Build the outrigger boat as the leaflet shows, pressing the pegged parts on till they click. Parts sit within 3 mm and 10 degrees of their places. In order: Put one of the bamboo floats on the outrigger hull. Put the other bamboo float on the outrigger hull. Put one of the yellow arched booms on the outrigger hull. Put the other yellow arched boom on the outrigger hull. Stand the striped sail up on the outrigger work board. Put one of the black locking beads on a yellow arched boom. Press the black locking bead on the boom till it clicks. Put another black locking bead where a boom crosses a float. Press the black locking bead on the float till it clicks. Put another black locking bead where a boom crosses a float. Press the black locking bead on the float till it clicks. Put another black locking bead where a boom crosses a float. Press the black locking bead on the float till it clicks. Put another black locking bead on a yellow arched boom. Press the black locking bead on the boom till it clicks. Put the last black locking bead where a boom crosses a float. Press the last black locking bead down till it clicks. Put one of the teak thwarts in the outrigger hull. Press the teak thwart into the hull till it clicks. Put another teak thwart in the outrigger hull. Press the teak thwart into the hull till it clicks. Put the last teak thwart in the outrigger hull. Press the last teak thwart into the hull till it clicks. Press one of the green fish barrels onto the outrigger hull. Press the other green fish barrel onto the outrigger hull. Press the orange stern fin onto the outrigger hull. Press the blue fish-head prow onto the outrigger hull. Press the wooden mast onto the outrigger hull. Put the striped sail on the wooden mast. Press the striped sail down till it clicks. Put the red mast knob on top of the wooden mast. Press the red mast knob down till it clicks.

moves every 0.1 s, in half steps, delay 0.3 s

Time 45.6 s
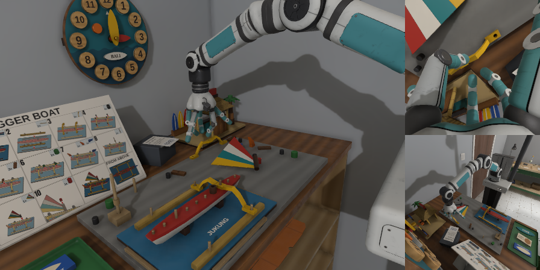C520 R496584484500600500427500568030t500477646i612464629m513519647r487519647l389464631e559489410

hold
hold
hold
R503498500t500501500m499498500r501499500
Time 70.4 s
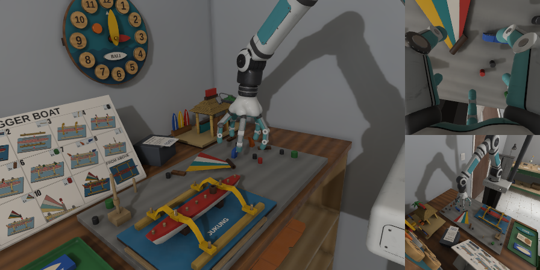C520 R528582458489599499599511505123t500428647i565479647m540555647r459556647l435479647e581458392

R528502514500510493500t500508500i489503500m493491500r507491500l511503500
R524504512501508494500t500508500i489503500m493491500r507491500l511504500
R517508510499506496500t500508500i489503500m493490500r507491500l511504500
R512510506500504497500t500509500i489504500m493490500r507490500l512504500
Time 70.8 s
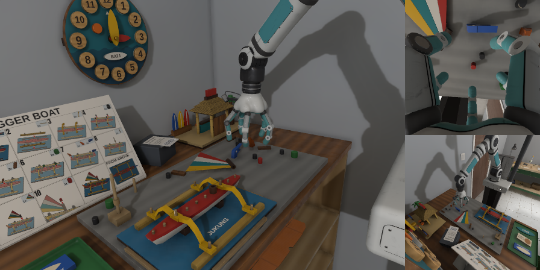C520 R535581462496600500600504495100t500437647i553483647m532544647r466546647l447483647e582458393

R508510504t500510499i488504499m493490499r507490499l512504499
R507510502t500511499i488504499m493490499r507490499l512504499
R506510501499500498500t500511500i488504500m493490500r507490500l511504500
R503510500t500512500i489504500m493491500r507490500l511504500
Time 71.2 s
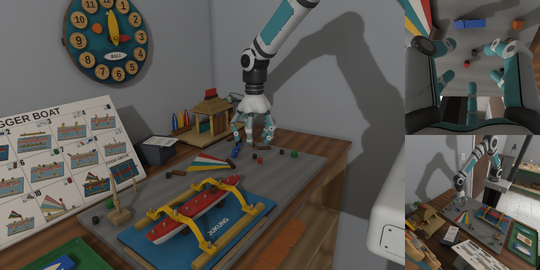C520 R539583464499600500600501490076t500447647i540487647m524534647r474535647l460487647e582459395

R502510499t500512500i496501500m497496500r506492500l504501500
R502510499t500512500i495501500m497496500r503496500l505501500
R502512499t500511500i497501500r502497500
R502512499t500502499i496501499m497497499r503497499l504501499
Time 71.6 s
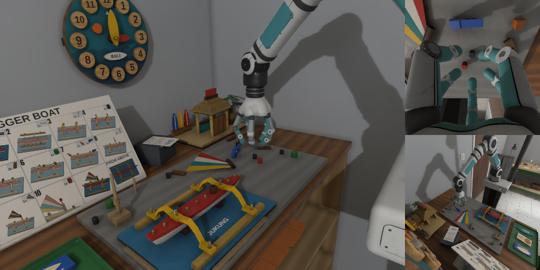C520 R540586465500600500600500490049t500461647i527491647m516523647r482524647l473492647e581460396

R502510499t500504497i491503496m495493496r506492496l509503496
R502510499t500503500i499500500m500499500r501500500l501500500
Rt500502500i499501499m499499499r501499499l501501499
Rt500504499i497501498m498497498r502497498l503501498
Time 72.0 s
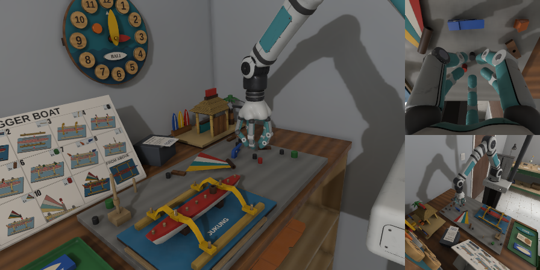C520 R540589465500600500600500490033t500473647i522493647m514519647r486519647l478493647e580461398

Rt500500501i503499501m502502501r498502501l497499501
Rt500499501i502499501m501501501r499501501l498499501
R502502499t500501500i498501500m499498500r501499500l502501500
R502518499t500507497i491503496m495493496r505493496l509503496
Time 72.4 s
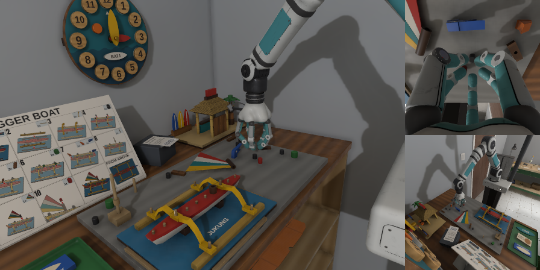C520 R539590465500600500600500490024t500477645i518494644m511515644r489515644l482494644e580462398

R502534499t500501500i502499501m501502501r498502501l498499501
R502540499m503505502
R502534499t500497502i507498503
R502518499
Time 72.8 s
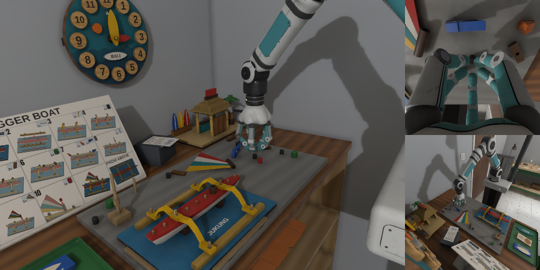C520 R540593465500600500600500490019t500480645i515495644m509513644r491513644l485495644e580463399

R502504499
hold
hold
Rt500502500i499500500m499499500r501499500l501501500
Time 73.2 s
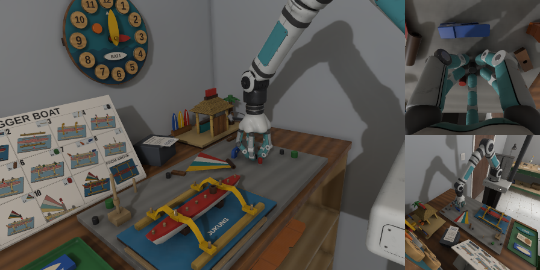C520 R539599465500600500600500490029t500477647i521493646m513518646r487518646l479493646e578466402

Rt500505500i496501500m498496500r503496500l504502500
Rt500505500
Rt500505500i496501500m497496500r503496500l504501500
Rt500505500i496502500m497496500r503496500l504501500
Rt500505500i496502500m497496500r503496500l504501500
Rt500505500i495502500m497496500r503496500l504501500
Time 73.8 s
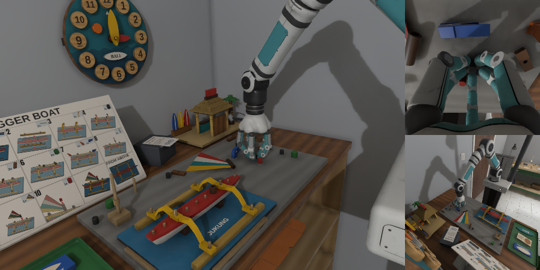C520 R539599465500600500600500490022t500481647i519494646m512516646r489515647l482494646e578466402

Rt500505500i495501500m497496500r504496500l505502500
Rt500500499i495501500m499500500r501499500l505502500
Rt500500499i499500500m500500499l505502500
Rt500505498i495502497m496495497r504495497l504501498
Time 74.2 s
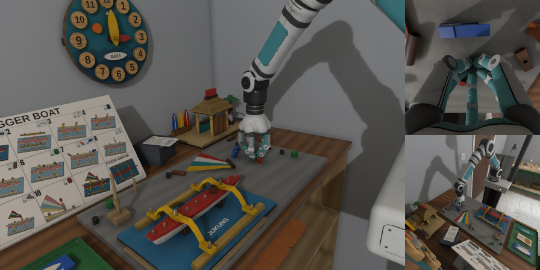C520 R539599465500600500600500490013t500486647i514496647m509512647r491512647l486495647e578466402

Rt500509496i491503494m494491494r507491494l508502494
Rt500511495i486505492m491487492r509487492l511504492
hold
R502496499
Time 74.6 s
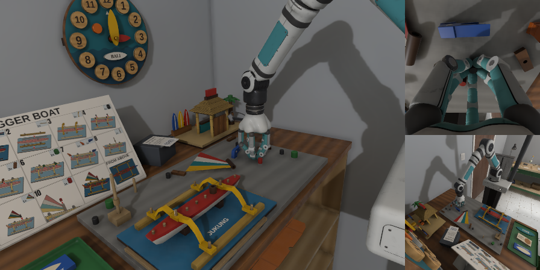C520 R539599465500600500600500490011t500487647i513496647m508512647r492511647l488496647e578466402

R502488499m493488493r508489492
R502476499
R503458500
R501440502
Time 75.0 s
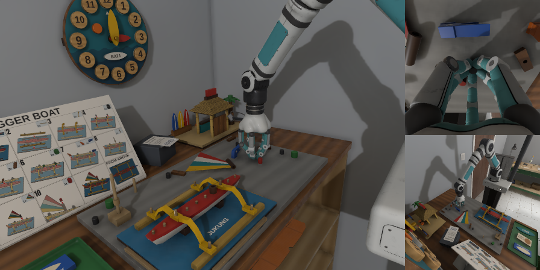C520 R539599465500600500600500490009t500488647i512496647m508511647r492510647l489496646e578466402

R502420499500496500500
R499406496500494500500
R492408479500494500500
R482422456500494500500
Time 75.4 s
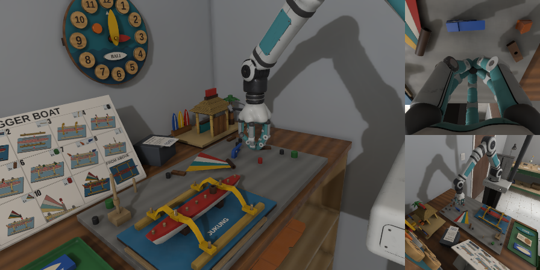C520 R539588465500600500600500491009t500488647i513496647m508511647r493510647l489496646e580462398

R468452431500494500500
R459480416500494500500
R456496408500494500500
R457500407498492501500i487504491m494487492l509505493
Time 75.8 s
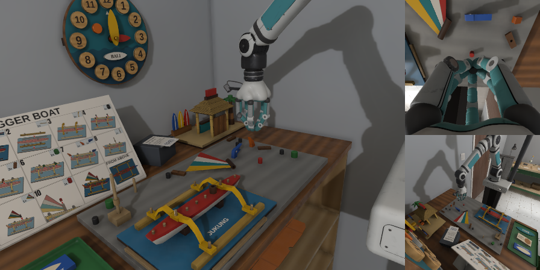C520 R536570458500600501600500495009t500488647i513496647m508511647r493510647l489496646e585454388

R458500409498492501500
R458498409500492500500
R458498409500492500500
R457498410498494501500
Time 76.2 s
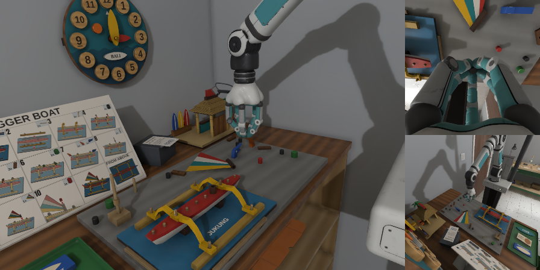C520 R526570438500600501600500501009t500488647i512496647m508511647r493510647l489496646e585450377

R457500410498494501500
R457498410498494501500
R461500412498494501500
R465504421i487505492r509490492l509505495
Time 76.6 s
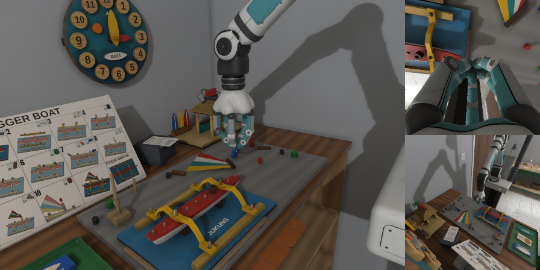C520 R516570418500600501600500506009t500488647i512496646m508511647r493510647l489496645e584448370

R475512444498498501500
R486518465
R495514484
hold
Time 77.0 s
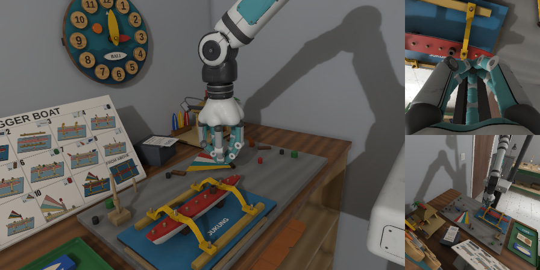C520 R507570400500600501600500510009t500488647i512496646m508511647r493510647l489496646e582448364

hold
hold
hold
R501508502
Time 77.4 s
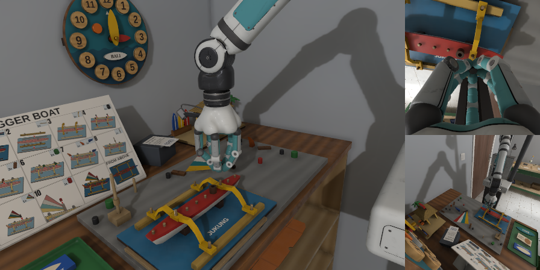C520 R506573397500600500599500510009t500488647i512496646m508511647r493510647l489496646e580448363

R501516502
R503520500
R502520499
R502520499
R503520500502500499500
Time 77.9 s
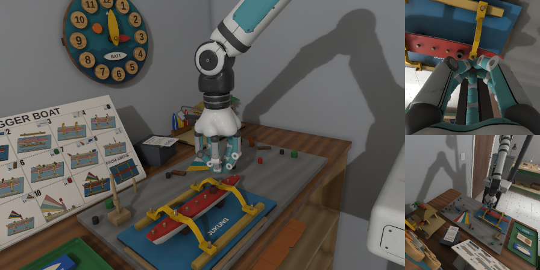C520 R506575397500600500599500510009t500488647i512496646m508511647r493510647l489496646e579449364

R503522500t501509495i488506492r508489493l509504495
R503518500
R503510500
hold
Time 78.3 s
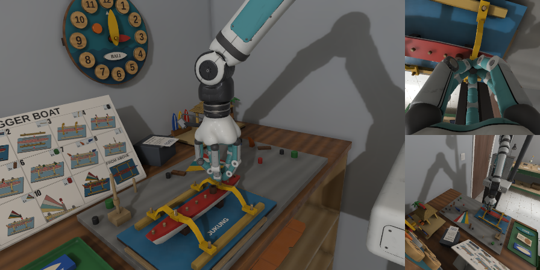C520 R506580397500600501599500510009t500488647i512496646m508511647r493510647l489496646e576450365

hold
hold
Rt500505497i493503496m496494496r504494496l505502497
Rt500501500i499500500m500499500r500499500l501500500
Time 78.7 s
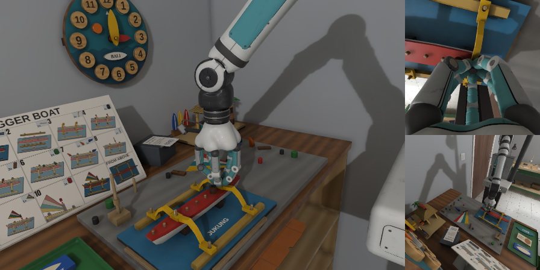C520 R506583397500600501599500510009t500488647i513496646m508511647r493510647l489496646e574451366

Rt500499500i501500500m501500500r500501500l499500500
Rt500499500m501500500r500501500
Rt500499499i501500499m501500499r500501499l499500499
Rt500499499m501501499r499501499l499500499
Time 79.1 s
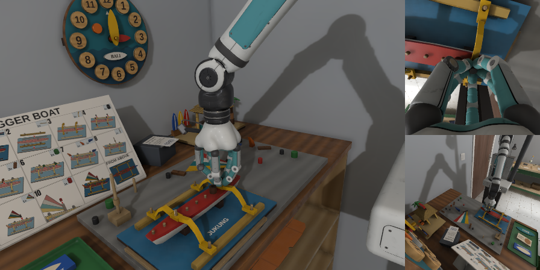C520 R506583397500600501599500510011t500488647i513496647m509512647r492511647l488496646e574451366

Rt500495499i504499499m503504499r497504499l495499499
Rt500495500i504498500r497504500l495499501
Rm501502500r498503500l496499501
Ri501499501
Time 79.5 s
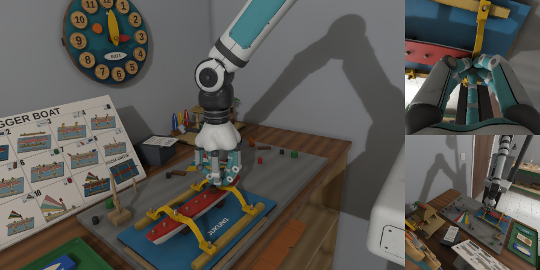C520 R506583397500600501599500510014t500486647i515496646m510513647r492512647l487495646e574451366

R503492500
R503482500
R503474500498500501500t500501500
R504472502
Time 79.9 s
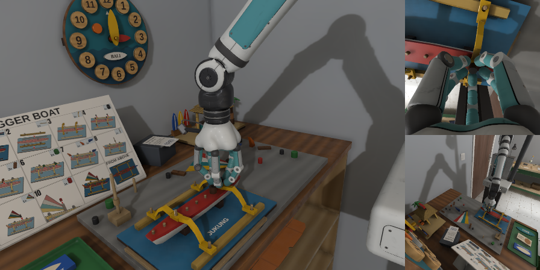C520 R506583397500600501599500510022t500481647i518494646m512516646r489515647l483495646e574451366

R504478502
hold
hold
hold
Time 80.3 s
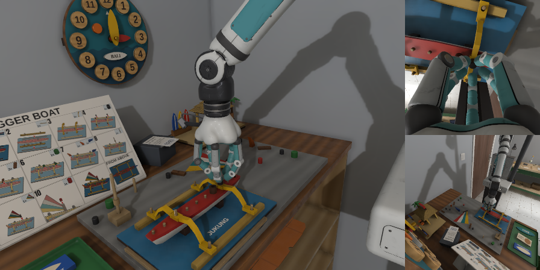C520 R506578397500600500599500510022t500482647i518494647m512515646r489515647l483495646e577450365

Rt500503500i496501500m498498500r502497500l503501500
Rt500505500i495502500m497496500r503496500l505501500
Rt500505500i495502500r503496500
Rt500505500i494502500m497496500r503495500l505501500
Rt500505500i494502500m497496500r503495500l505502500
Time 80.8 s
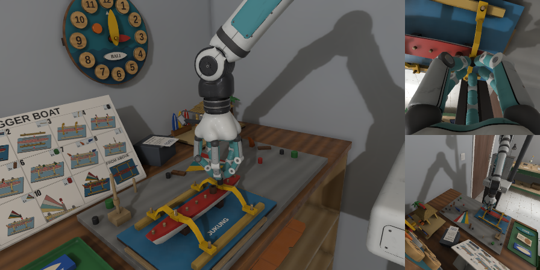C520 R506577397500600500599500510021t500482647i518494647m511515646r489515647l483495647e577449365

Rt500505500i494502500m497496500r503495500l505502500
Rt500506500i492502501m497496500r504495500l506502500
Rt500506499i492502500m496495499r505493501l508502501
R503502500t500506499i492502500m495493501l508502501
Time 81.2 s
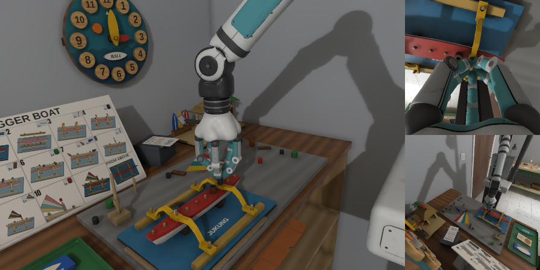C520 R506577397500600500599500510009t500488647i512496648m508511647r493510647l488496647e577449365

R503510500t500505497i492502497m494492500r505493498l509503498
R503518500t500509496i488504495m495492494r507489495l512504494
R503520500l511504495
R503526500t500509496i488504495m495492492r507489495l512504495
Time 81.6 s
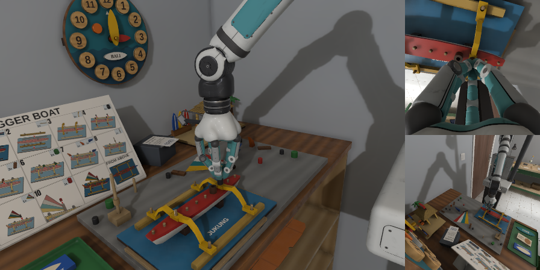C520 R506577397500600500599500510006t500490649i510497651m507510650r494509651l490497651e577449365

R503530500t500510495i486504493m493490492r509487493l514504493
R503534500t500511494i484504492r509487492l515505492
Ri486504493r508487493l514505493
Ri485504493m492488492r509486492l516505492
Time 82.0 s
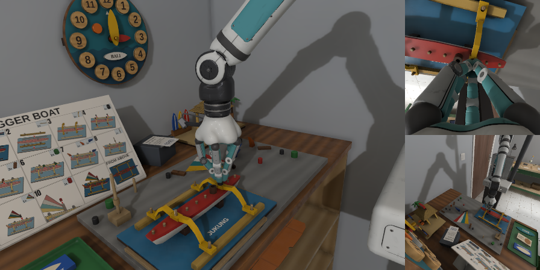C520 R506579397499600500599501510004t500491649i509498651m507509649r495508651l491497652e576450365

Rm493489493r509486492l515505492
hold
R503522500t500509495i488503494m494491494r507488494l513504494
R503502500t500501497i497500497m498497496r502496497l504501496
R503480500t500491499i507497497m503504498r495505497l493497497
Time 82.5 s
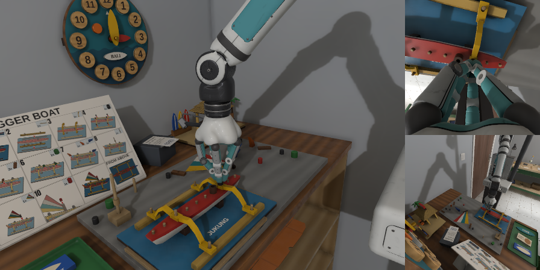C520 R506579397499600501599501510004t500491649i508499651m506510649r495508651l491497651e576450365

R500458500500498500500t500488499i511496496m505506498r493509496l489496496
R489436498t500492498l491498496
R470422497500496500500t500496499m503504500r495506498
R448426494500496500500
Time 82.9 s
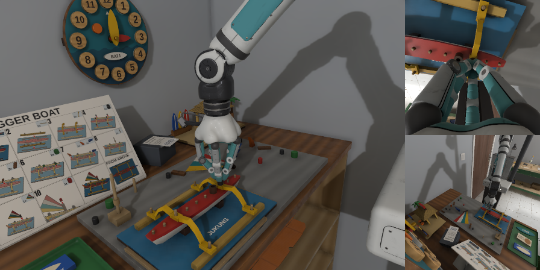C520 R506578397500600500599500510007t500488648i509497650m508511648r495508651l490496651e577450365

R424442489500496500500i501499500
R409462489500494500500
R402480489500494500500
R400492488498494501500
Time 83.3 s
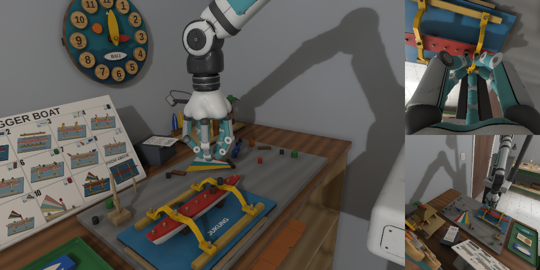C520 R499563396500600500599500513023t500480647i519494647m511516647r489516647l482494647e580448362

R400498488498494501500
R400498488500492503500
R399498486501492502500
R399500486500494500500
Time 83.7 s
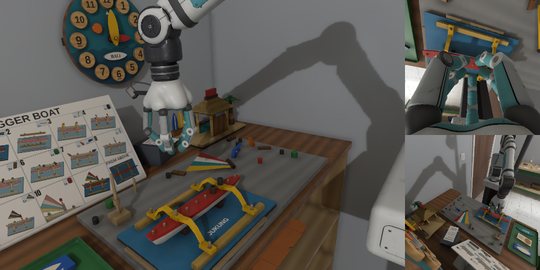C520 R477557394501600500599499517024t500480647i519494647m512516647r488516647l481494647e566455364

R400506488498494501500
R404518490500492503500
R412532489
R424552489500494503500
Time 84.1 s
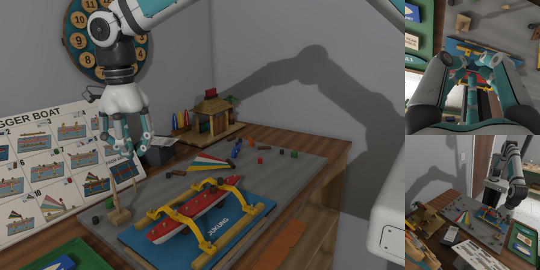C520 R454557391501600500597499522024t500480647i519494647m512516647r488516647l481494647e549467366

R442572493500494503500
R462586496501494502500
R480592497501494502500
R494582499
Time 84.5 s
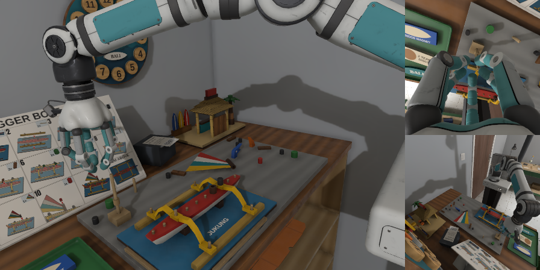C520 R434565388501600500596499527024t500480647i519494647m512516647r488516647l481494647e533488367

R500560500500498503500
R503538500
hold
hold
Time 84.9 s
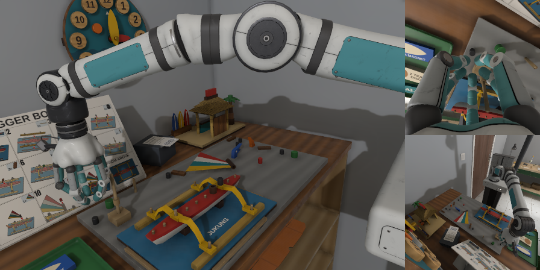C520 R428585387501600500595499531024t500480647i519494647m512516647r488516647l481494647e526503367

R503496500
hold
R504506499
R504524499
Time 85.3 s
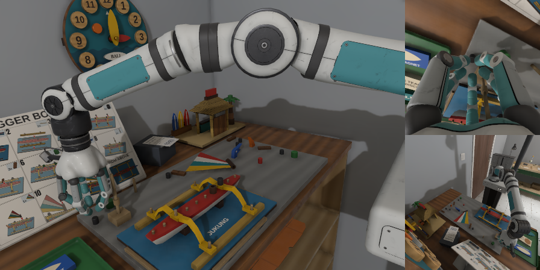C520 R428590388500600500595500531024t500480647i519494647m512516647r488516647l481494647e526504368

R504538499
R502538499
R503528500
R503512500
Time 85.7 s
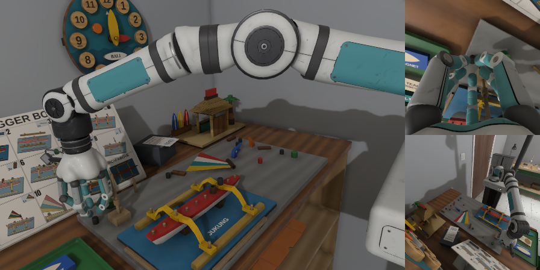C520 R428593387500600500595500531024t500480647i519494647m512516647r488516647l481494647e526505368

hold
hold
hold
hold
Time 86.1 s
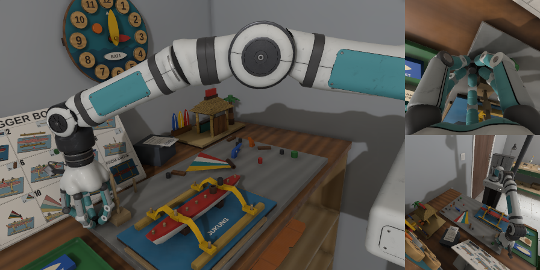C520 R428599387500600500595500531024t500480647i519494647m512516647r488516647l481494647e525509368

R504496499
hold
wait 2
Rt500503500i496501500m498497500r502497500l503501500
Rt500505500i495502500m497496500r503496500l505501500
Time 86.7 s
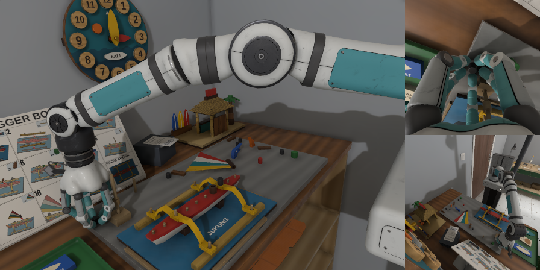C520 R428599387500600500595500531024t500480647i519494647m512516647r488516647l481494647e525508368

Rt500505500i494502500m497496500r503496500
Rt500505500i494502500m497495500r503496500l505501500
Rt500505500i494502500m497495500r503496500l505502500
Rt500505500i498501499m496495500l505502500
Rt500502499i495502497m497497498r503497498l504501498
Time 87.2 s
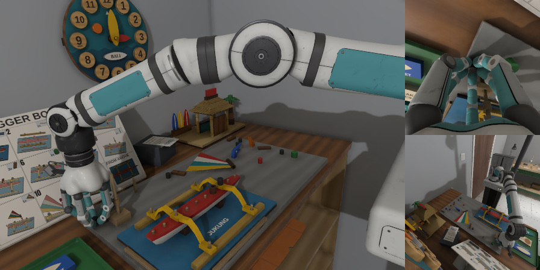C520 R428599387500600500595500531015t500485647i514495647m509513647r491513647l485495647e525508368

Rt500505496i490503494m494493494r506493494l508502494
Rt500508494i486505491m492489490r508489491l512504491
Rt500509494m492489491l512504492
R503492500t500508495r508490493
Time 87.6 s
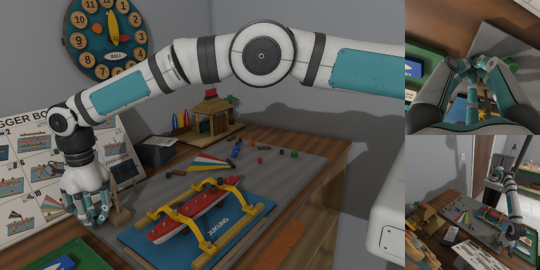C520 R428599387500600500595500531012t500487648i513496648m508511648r492511648l487496648e525508368

R503480500m493490493
R503462500
R504442499500498500500
R507420500500494500500
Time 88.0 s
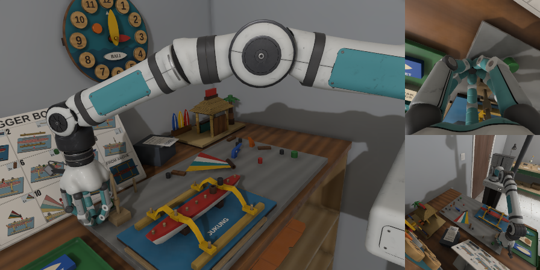C520 R428598387500600500595500531010t500488646i512496647m507510646r492510646l488496646e525508368

R512402499500492500500
R524396499500492500500
R543400497500490500500
R562416496500490500500
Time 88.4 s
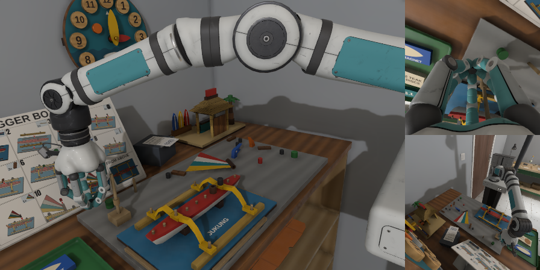C520 R429584387500600500594500534010t500488646i512496647m507510646r492510646l488496646e527502367

R582444493500490500500
R596474490499490498500
R601502491499490498500
R597530492500490500500
